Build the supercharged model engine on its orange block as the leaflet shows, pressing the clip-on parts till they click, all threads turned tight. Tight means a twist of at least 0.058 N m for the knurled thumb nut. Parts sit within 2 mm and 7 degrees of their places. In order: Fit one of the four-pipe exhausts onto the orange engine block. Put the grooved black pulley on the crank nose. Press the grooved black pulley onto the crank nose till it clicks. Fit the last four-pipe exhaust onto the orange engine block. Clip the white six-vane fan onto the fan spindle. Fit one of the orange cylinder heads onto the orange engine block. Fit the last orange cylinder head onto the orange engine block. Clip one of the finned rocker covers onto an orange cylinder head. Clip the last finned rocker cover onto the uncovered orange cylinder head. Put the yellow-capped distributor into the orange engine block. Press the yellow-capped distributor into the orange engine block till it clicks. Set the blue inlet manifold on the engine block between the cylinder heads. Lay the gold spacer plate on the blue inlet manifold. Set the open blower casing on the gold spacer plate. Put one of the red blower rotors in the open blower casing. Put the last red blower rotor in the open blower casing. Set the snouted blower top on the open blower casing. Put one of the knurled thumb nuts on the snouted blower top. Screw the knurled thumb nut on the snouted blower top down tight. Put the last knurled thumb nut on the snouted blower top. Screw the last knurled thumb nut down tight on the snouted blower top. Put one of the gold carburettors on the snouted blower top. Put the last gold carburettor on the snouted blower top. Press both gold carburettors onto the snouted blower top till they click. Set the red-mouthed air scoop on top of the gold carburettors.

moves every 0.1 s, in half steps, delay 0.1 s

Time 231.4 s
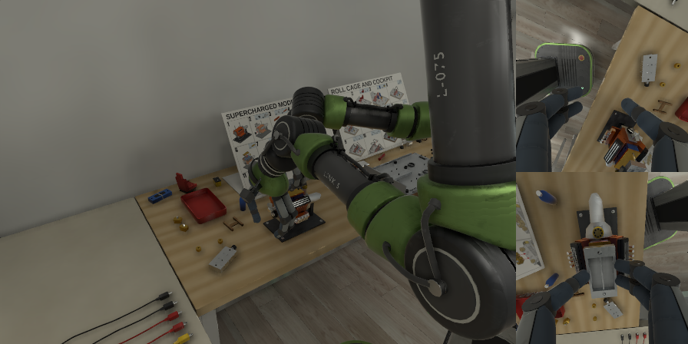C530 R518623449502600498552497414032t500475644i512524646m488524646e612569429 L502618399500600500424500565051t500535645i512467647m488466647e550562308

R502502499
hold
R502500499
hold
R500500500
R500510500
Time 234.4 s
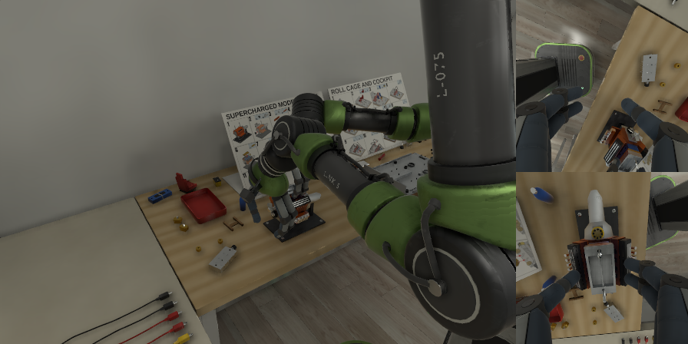C530 R518625449502600498551497414059t500462646i512538647m488538647e612569429 L502618399500600500424500565051t500535645i512467647m488466647e550562308

R516398559499518498500
R526402595497528497500
R538420626497538497500
R545442646497544497500
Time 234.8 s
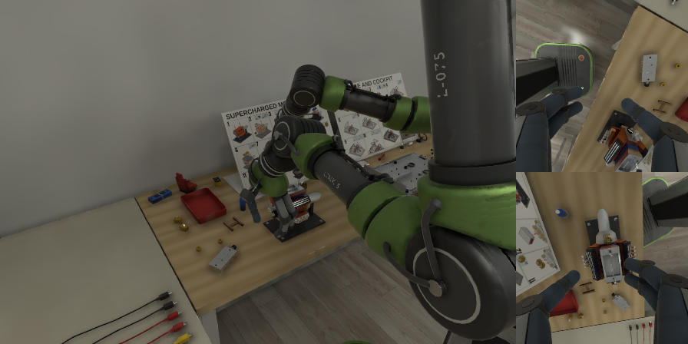C530 R520610459503600496543495410059t500462646i512538647m488538647e610569429 L502618399500600500424500565051t500535645i512467647m488466647e550562308

R550464656499546498500
R555484660501548498500
R562502660502548499500
R568514658505548497500
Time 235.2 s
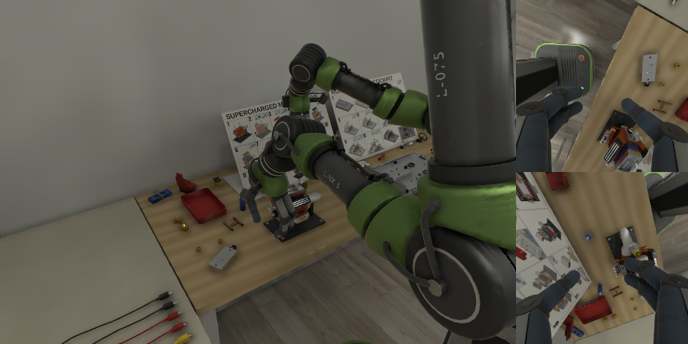C530 R527605482502600494520493402059t500462646i512538647m488538647e604569429 L502618399500600500424500565051t500535645i512467647m488466647e550562308

R576524654505548497500
R583532649505546497500
R591538643505546497500
R599544639506544500500
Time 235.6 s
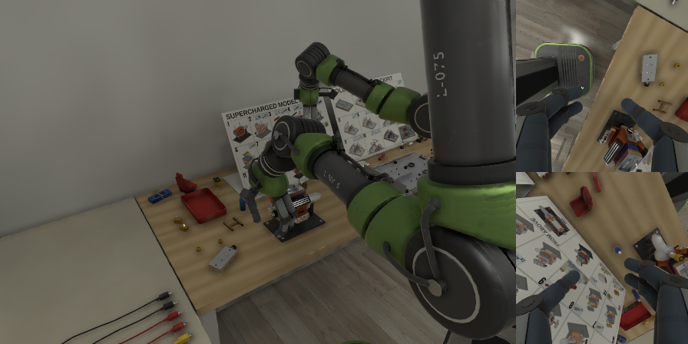C530 R538608506502600494495494400059t500461646i512538647m488538647e599569433 L502618399500600500424500565051t500535645i512467647m488466647e550562308

R605548631507542498500
R612550622507542498500
R619554614507540498500
R625556606506540500500
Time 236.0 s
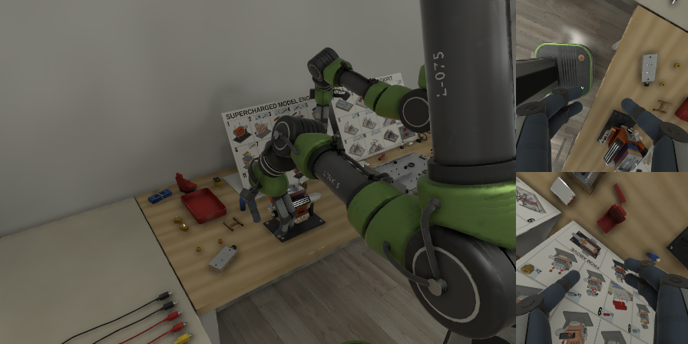C530 R554615526501600496473496404059t500461646i512538647m488538647e596569439 L502618399500600500424500565051t500535645i512467647m488466647e550562308

R632560597504538499500
R637560588504538499500
R642562577505538497500
R647562568505538497500
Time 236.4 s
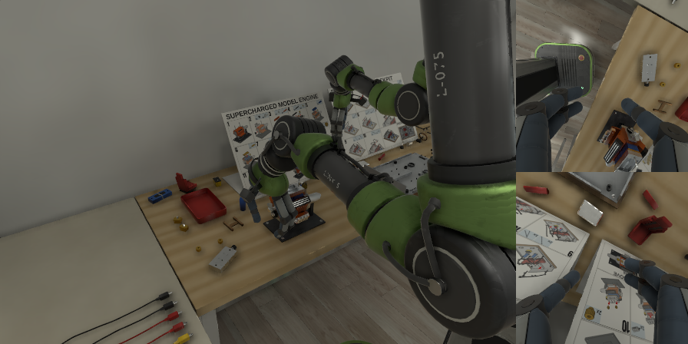C530 R574624541500600497454498411059t500461646i512538647m488538647e596568446 L502618399500600500424500565051t500535645i512467647m488466647e550562308

R650564557504536499500
R653566547504536499500
R652566536502534499500
R647566526502532499500
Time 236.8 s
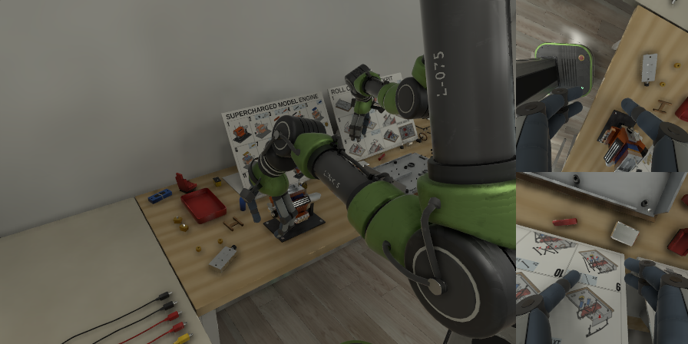C530 R597634550500600499437499422059t500461646i512538647m488538647e599567452 L502618399500600500424500565051t500535645i512467647m488466647e550562308

R629564515502528499500
R607560506502522501500
R570542502502514501500
R538524499
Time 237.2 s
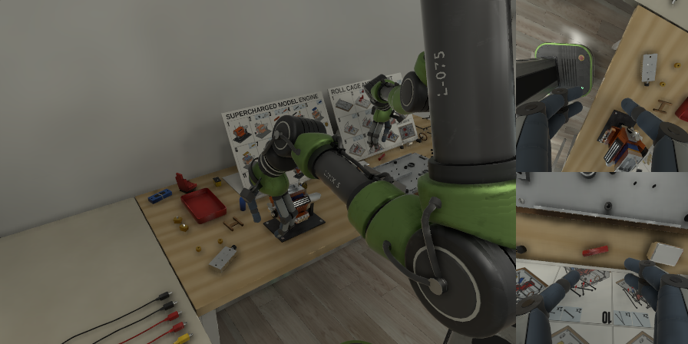C530 R616644553500600499427499432059t500461646i512538647m488538647e603565458 L502618399500600500424500565051t500535645i512467647m488466647e550562308

R515508498502504499500
hold
hold
hold
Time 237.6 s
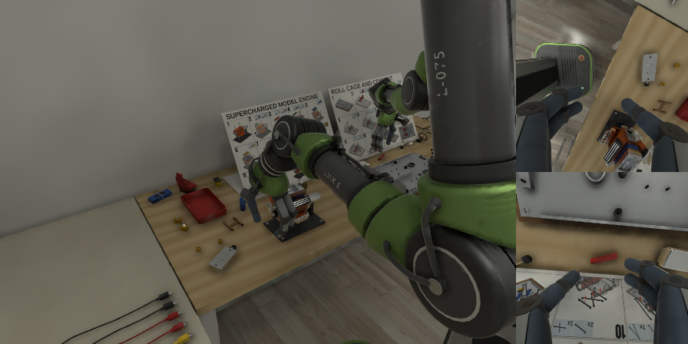C530 R619646553500600500425500434059t500461646i512538647m488538647e604565459 L502618399500600500424500565051t500535645i512467647m488466647e550562308

R497520495
R496540493500498500500
R496554493
R497552495
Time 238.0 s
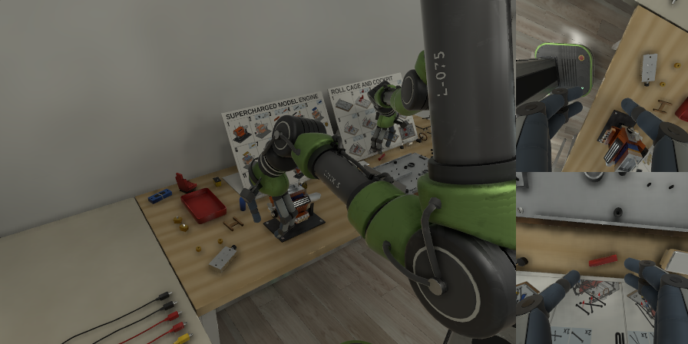C530 R619650553500600500425500434059t500461646i512538647m488538647e604565460 L502618399500600500424500565051t500535645i512467647m488466647e550562308

R499542498
R501530498
R501518498
hold
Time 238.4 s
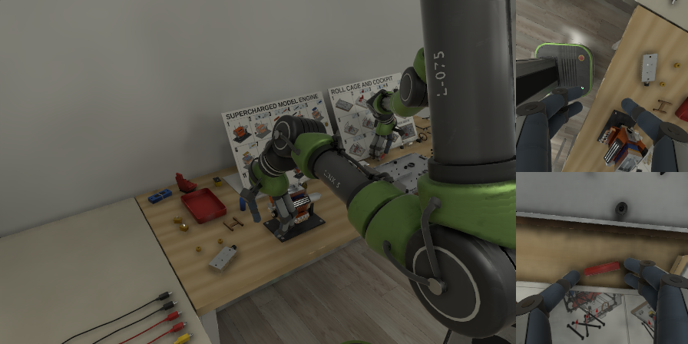C530 R618656553500600500426500433059t500461646i512538647m488538647e604564463 L502618399500600500424500565051t500535645i512467647m488466647e550562308

R501502498
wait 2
Rm500501500
Ri500501500
Rt500505500i500495500m500495500
hold
Rt500505500m500495500
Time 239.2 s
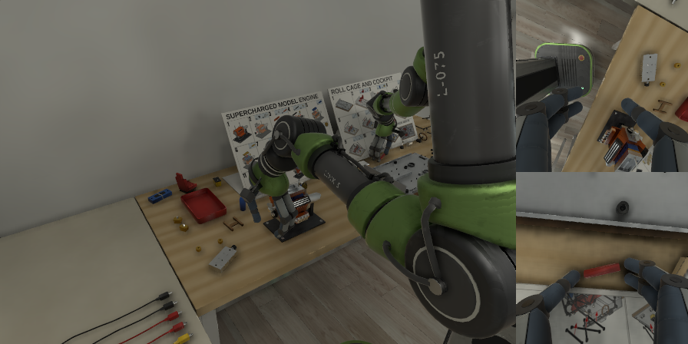C530 R618657553500600500426500433058t500462646i512537647m488537647e604563463 L502618399500600500424500565051t500535645i512467647m488466647e550562308

Rt500505500i500495500m500495500
Rt500505500i500494500m500495500
Rt500505500m500495500
Rt500505500i500494500m500494500
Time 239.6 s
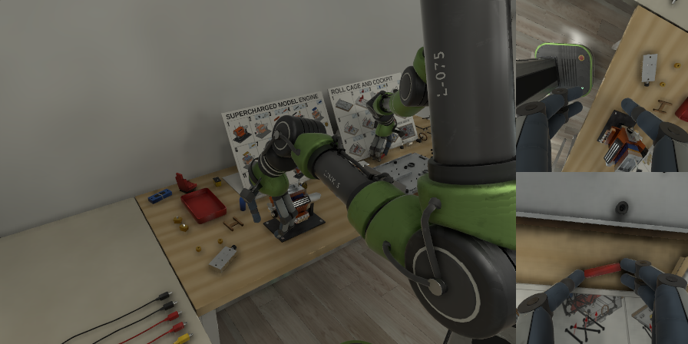C530 R618657553500600500426500433046t500469646i512532647m488532647e604563463 L502618399500600500424500565051t500535645i512467647m488466647e550562308

Rt500500499i500499500m500494500
Rt500499500m500494500
Rm500494500
Rm500494500
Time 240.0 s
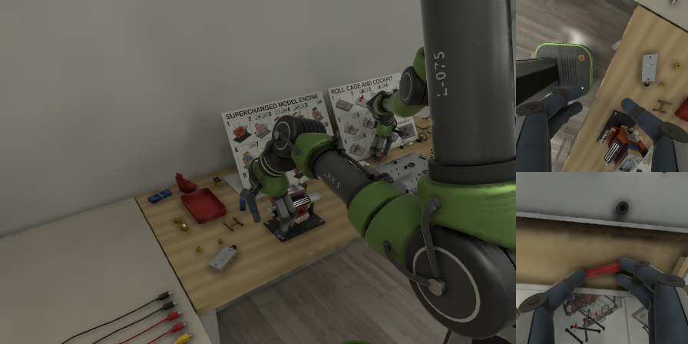C530 R618657553500600500426500433042t500469645i512531647m488525647e604563463 L502618399500600500424500565051t500535645i512467647m488466647e550562308

Rm500494500
Rm500494500
Rm500494500
Rm500494500
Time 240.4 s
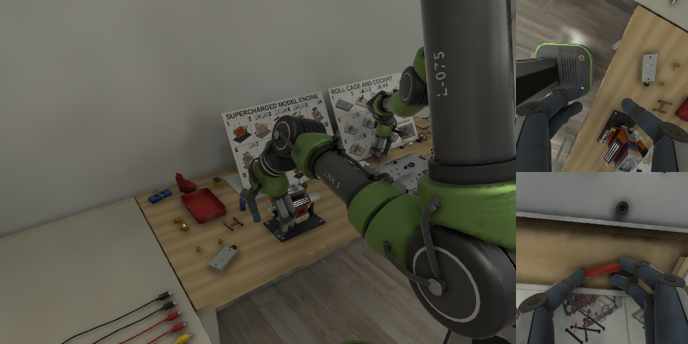C530 R618657553500600500426500433039t500469646i512531647m488518647e604563463 L502618399500600500424500565051t500535645i512467647m488466647e550562308

Rm500494500
Rm500494500
Rm500494500
Rm500494500
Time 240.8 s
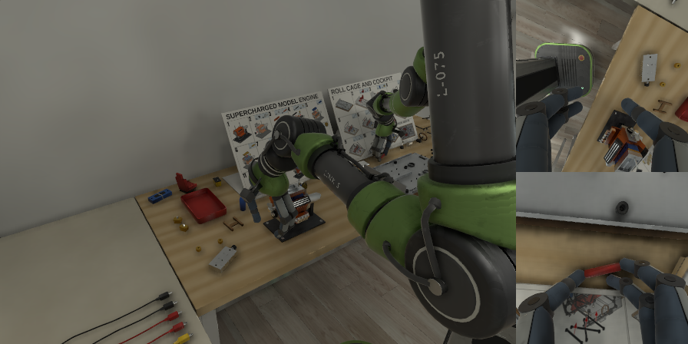C530 R618657553500600500426500433036t500469646i512531647m488512647e604563463 L502618399500600500424500565051t500535645i512467647m488466647e550562308

Rt500501500m500497500
Rt500506499i500495499m500498499
Rt500512497i500491498m500496497
Rt500514496i500488497m500492495
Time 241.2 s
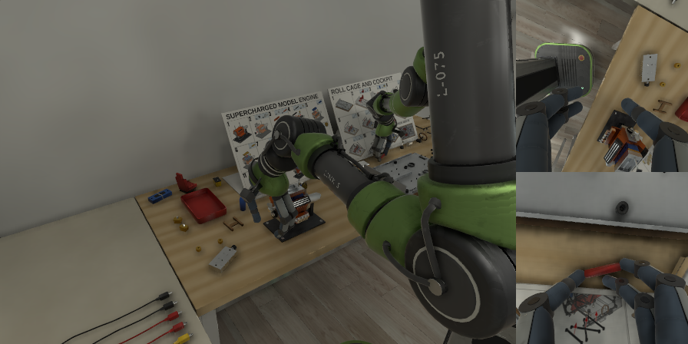C530 R618657553500600500426500433032t500470646i512531647m488507647e604563463 L502618399500600500424500565051t500535645i512467647m488466647e550562308

hold
R501490498i500486497m500495498
R501472498i500485497
R499444498
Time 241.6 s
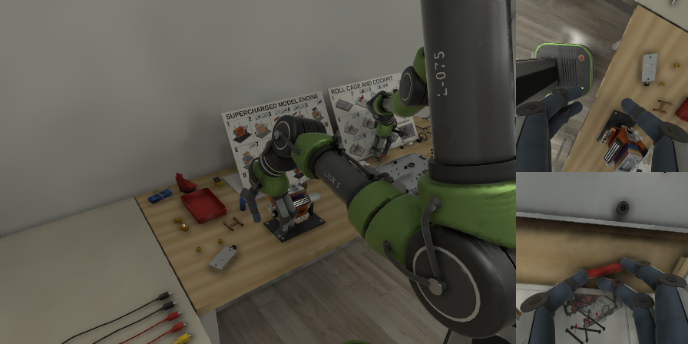C530 R618657553500600500426500433025t500473644i512532647m488499642e604563463 L502618399500600500424500565051t500535645i512467647m488466647e550562308

R496412493502502501500
R483388480502510507500
R461374463502520515500
R432378447504534528500
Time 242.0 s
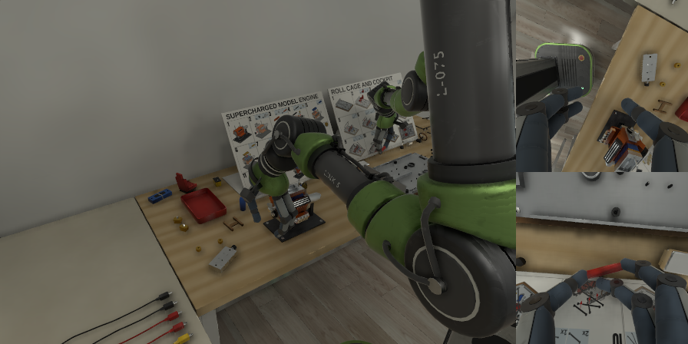C530 R618646552500600500425500434025t500473644i512532647m488498642e603565458 L502618399500600500424500565051t500535645i512467647m488466647e550562308

R403396434507548540500
R380418432509560546500
R368440438510568551500
R363454449510574551500
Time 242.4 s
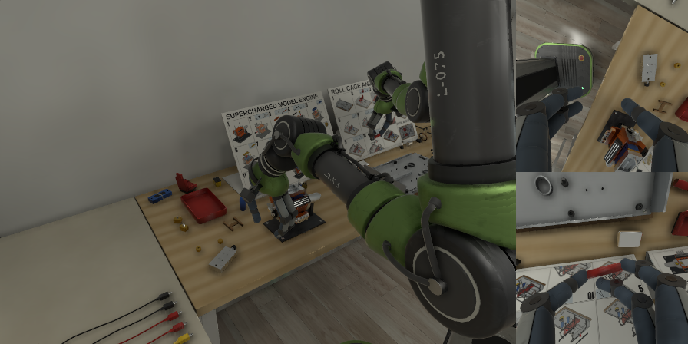C530 R605630544483598506413488452025t500474644i512532647m488498642e602568446 L502618399500600500424500565051t500535645i512467647m488466647e550562308

R362464458510576551500
R365468464510578551500
R367470469508580550500
R371468472506580550500
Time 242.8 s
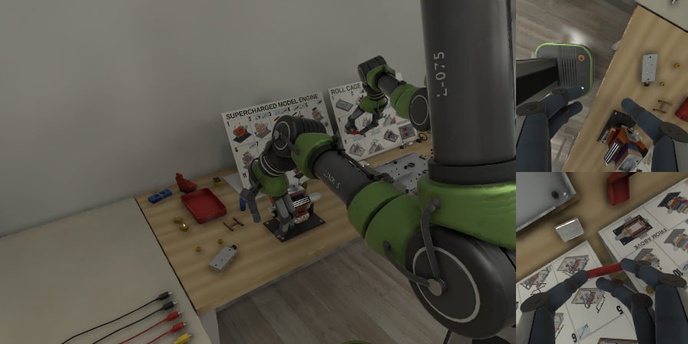C530 R583623537464590523407466486025t500474644i512532647m488498642e602569437 L502618399500600500424500565051t500535645i512467647m488466647e550562308

R375468472504580549500
R375468470502582549500
R377468466499582548500
R376468460494582548500
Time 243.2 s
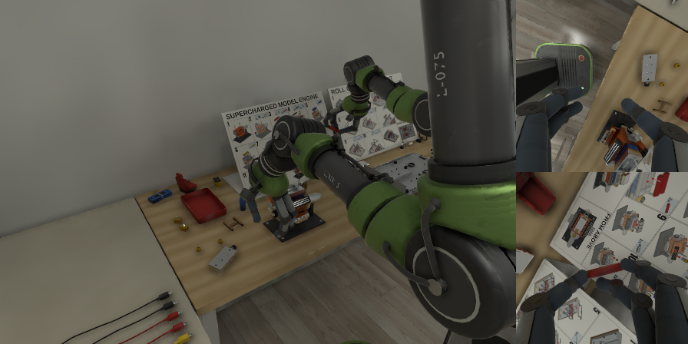C530 R561617533457577546423441526025t500474644i512532647m488498642e602569431 L502618399500600500424500565051t500535645i512467647m488466647e550562308

R376470453488580547500
R374472446484580547500
R372476438478578546500
R369480426473578544500t500509498i500484496
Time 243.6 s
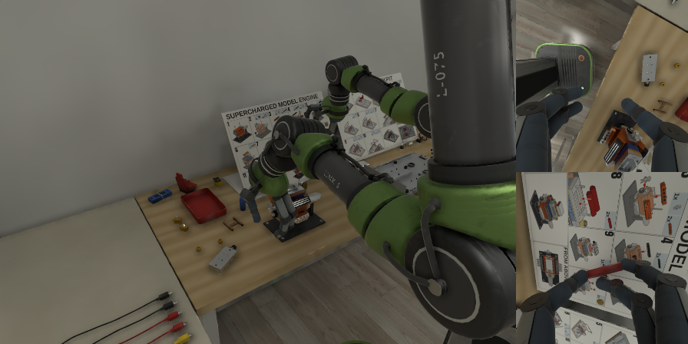C530 R544613528461570559452429552025t500474644i512532647m488498642e602569431 L502618399500600500424500565051t500535645i512467647m488466647e550562308

R367484415466576544500
R363488406459574540500
R363492399454570536500
R363496393451568532500
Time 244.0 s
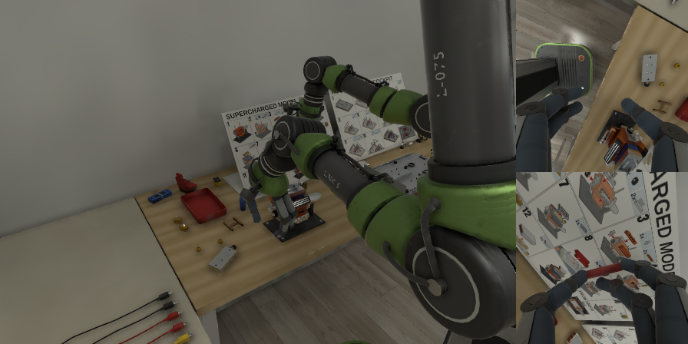C530 R524610517470571563495433574025t500473645i512532647m488498642e600569433 L502618399500600500424500565051t500535645i512467647m488466647e550562308

R364500387448564527500
R368504382444562521500
R373504379441560516500
R378504375438560511500
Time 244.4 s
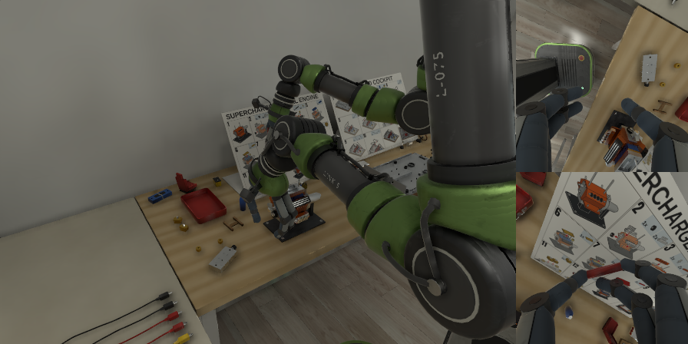C530 R504610501479583553532455583025t500473645i512532647m488498642e591568438 L502618399500600500424500565051t500535645i512467647m488466647e550562308

R384502368438560505500
R398500364438556498500
R416494359440552493500
R438490363445544490500
